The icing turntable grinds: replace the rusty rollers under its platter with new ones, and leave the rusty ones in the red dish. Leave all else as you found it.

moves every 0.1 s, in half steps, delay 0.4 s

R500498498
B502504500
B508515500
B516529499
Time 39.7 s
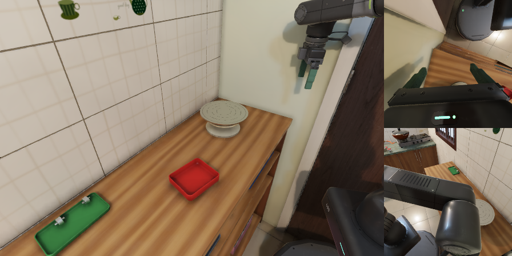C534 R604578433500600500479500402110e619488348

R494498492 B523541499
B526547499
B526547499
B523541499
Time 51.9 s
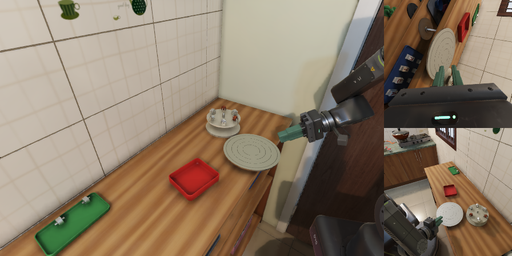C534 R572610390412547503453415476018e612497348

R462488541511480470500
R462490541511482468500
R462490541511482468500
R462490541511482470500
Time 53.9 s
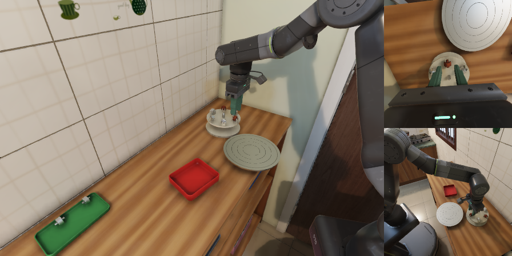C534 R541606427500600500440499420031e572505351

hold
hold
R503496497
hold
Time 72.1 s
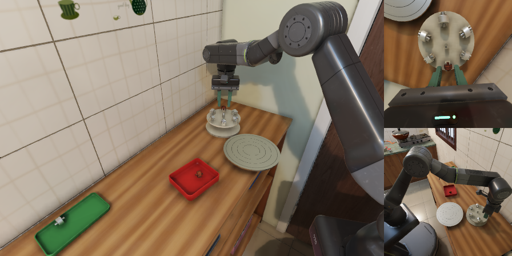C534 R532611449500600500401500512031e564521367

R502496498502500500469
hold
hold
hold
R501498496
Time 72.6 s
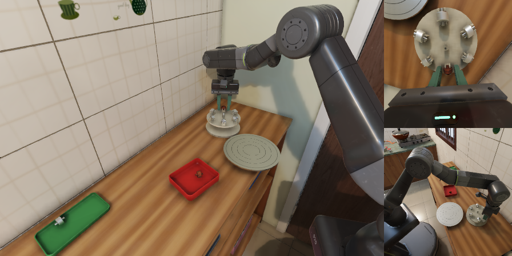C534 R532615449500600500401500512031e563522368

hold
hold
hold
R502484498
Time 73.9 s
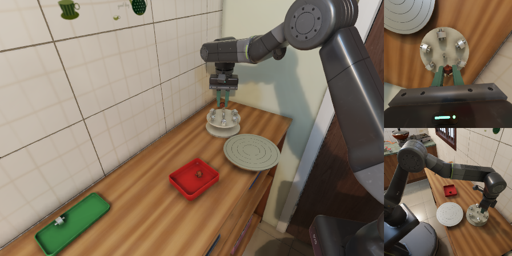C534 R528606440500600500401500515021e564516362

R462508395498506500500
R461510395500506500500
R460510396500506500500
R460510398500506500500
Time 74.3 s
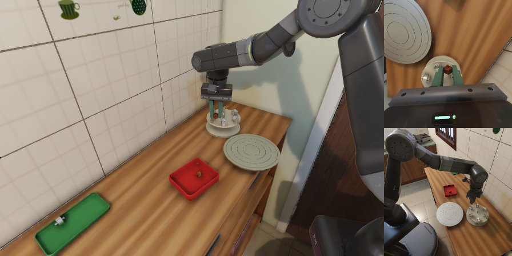C534 R519607418500600501402500520021e563508348

R462512397500508502500
R462514397500508502500
R462516397498506500500
R460522398498506500500
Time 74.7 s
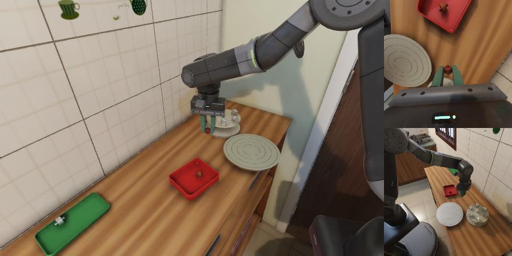C534 R510610396501600500403500525021e561503336

R463530403500508502500
R467540410500508502500
R476546433500506500500
R485548460500504500500
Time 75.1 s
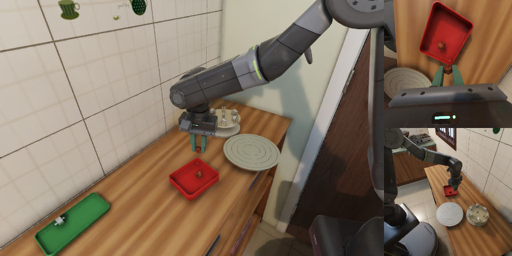C534 R501613374501600500405501530021e558500326

R494538482
R499524494500502502511
R502512498
R502504500500500500500
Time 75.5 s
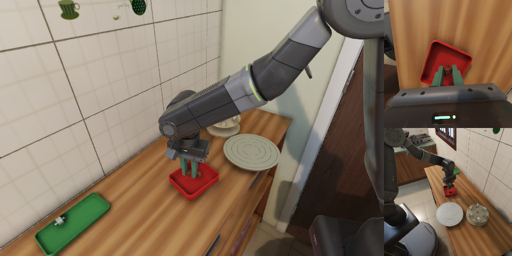C534 R495623358500600501406500535021e553502319

hold
hold
hold
hold
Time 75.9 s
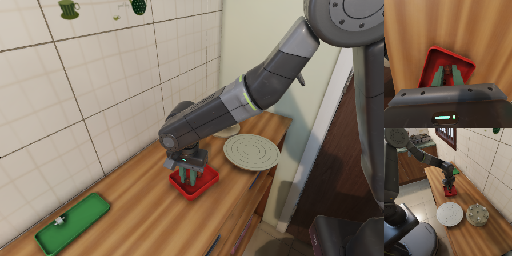C534 R494628357500600500407500536021e549504319

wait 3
R502500500
hold
hold
R502498498
hold
R502496498
R502480498
R497462497
R470454487501504504500
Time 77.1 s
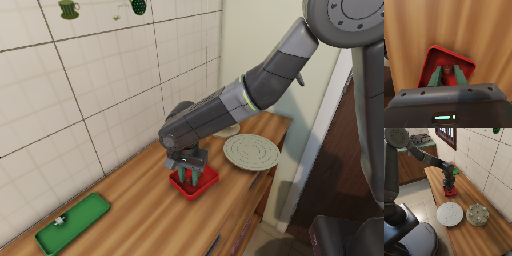C534 R494628357500600500407500536032e549504320

R438456476503506505500
R418466465503508505500
R407478460503508507497
R403486459503508507500
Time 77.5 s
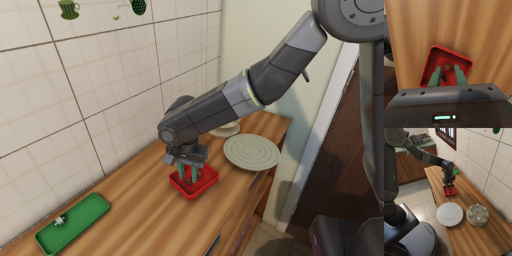C534 R493623356500600500407500536032e551502319

R403490459503506507500
R403492459503506507500
R403492459503508507500
R402492461505508507500
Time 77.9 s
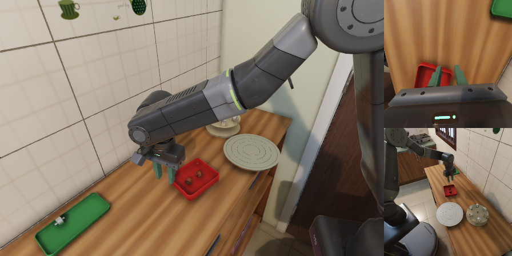C534 R475616349496600503409495541032e547504314

R402492461505506507500
R403494459503506507500
R403496459502508509500
R402498461502508509500
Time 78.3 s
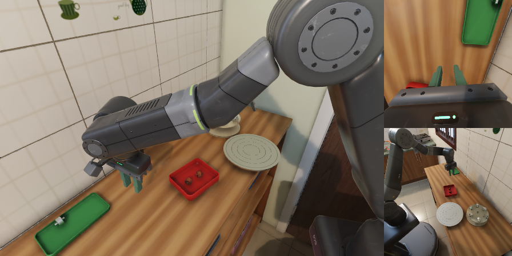C534 R453615341492600505412491546029e536511310

R404500462503508507500
R410506463503508507500
R419514467503506507500
R444520477503506507500
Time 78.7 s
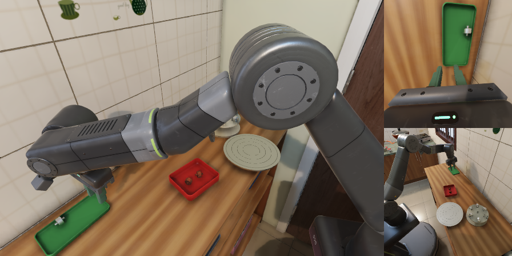C534 R432614332488599508415485551029e525522305

R468522489
R488514497
R498508500
hold
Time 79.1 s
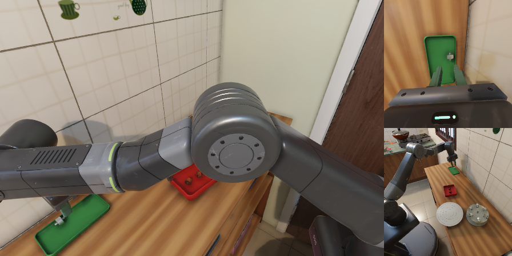C534 R413616325484598511418481554029e513539301

R502498500
hold
hold
hold
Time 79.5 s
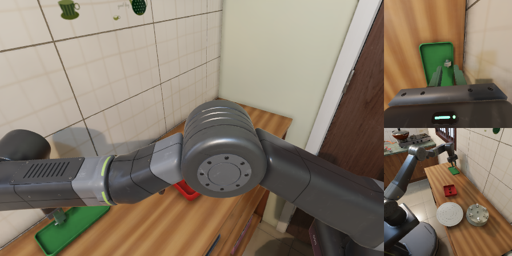C534 R410619324483598512419480555029e510545300

hold
hold
R503498503
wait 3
R500516500
R496532499500502502500
R496538501
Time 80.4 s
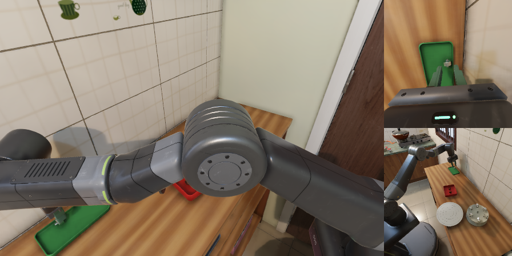C534 R410619324483598512419480555029e510545300

R498530502
R500518502
hold
hold
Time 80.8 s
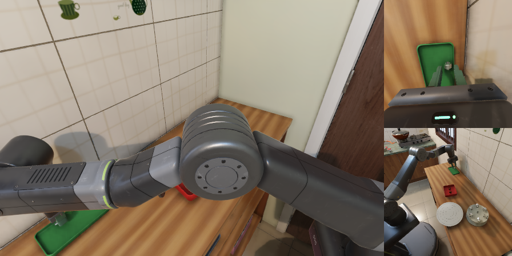C534 R410624324483598512420479556029e509546300

R502496500500500500472
hold
hold
hold
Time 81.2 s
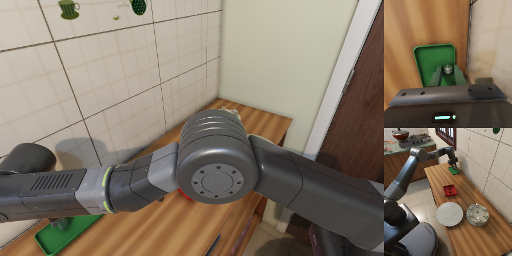C534 R409627324483598512420479556029e508548300

hold
hold
hold
hold
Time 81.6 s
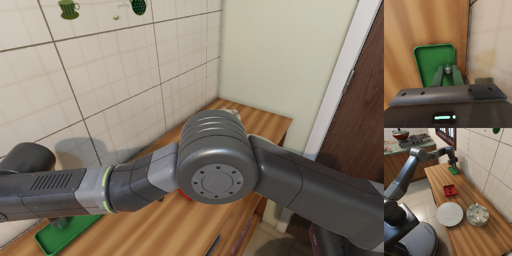C534 R409627324483598512420479556021e508549300

R505482503
R514466511500498498500
R534458532500494498500
R555462556498492498500
R570468571498492498500
R575474575499492496500
R577480575499492496500
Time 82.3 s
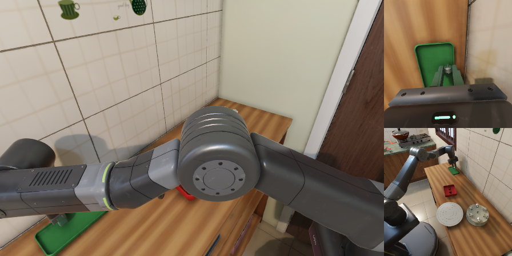C534 R410624325483598512419480556021e509546301

R577484577499492496500
R578486579499492496500
R579486577499492496500
R577486577499492496500
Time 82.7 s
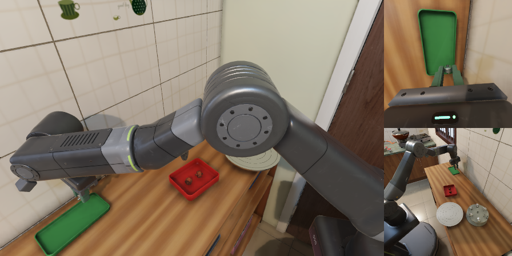C534 R423618339484598510416482551021e518532308

R577488577499492496500
R579488577499492496500
R579486577499492496500
R577486577499492496500
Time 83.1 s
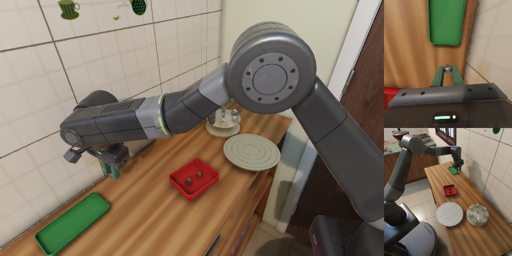C534 R440615356486599508412484546021e527522317

R577488577499492496500
R577488577500492498500
R577488575500492498500
R577486575499492496500
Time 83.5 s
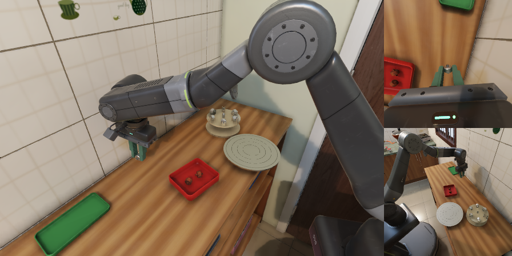C534 R456612372489599506409487540021e535516325

R577486577499492496500
R577488577499492496500
R577488575499492496500
R577488575499492496500
